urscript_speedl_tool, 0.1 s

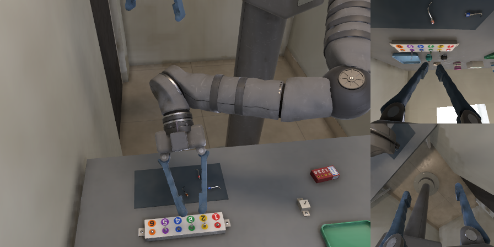R -76 325 749, 0 100 0, -90 0 44, 124. L 11 560 348, 16 61 -77, 98 -17 7, 22. Camera 639, 0 69 73, 100 0 0

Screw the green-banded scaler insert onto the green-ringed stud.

speedl(in_tool([0.000, 0.000, 0.000, 0.00, 0.00, 0.00]), a=5) # right
rq_move(0) # right
speedl(in_tool([-0.009, -0.001, 0.002, -0.44, 1.04, -0.90]), a=5) # left
rq_move(198) # left
